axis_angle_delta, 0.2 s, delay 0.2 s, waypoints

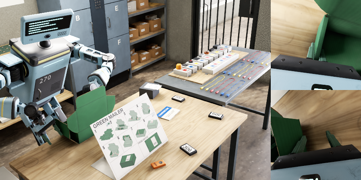R 507 -339 63, 48 20 -85, -14 -94 -30, 67. L 554 -3 24, 40 -4 -91, -10 -99 0, 10. Base. Camera 1738 -1176 1021, -55 71 -44, 81 59 -5

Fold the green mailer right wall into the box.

right position: 1.2 3.4 2.0; rotation: 1.00 0.05 0.06 10.2; gripper: 5.9
left position: 0.1 -0.2 -0.7; rotation: -0.21 -0.93 -0.31 2.5; gripper: 0.8
base: 0.0 0.0 0.0
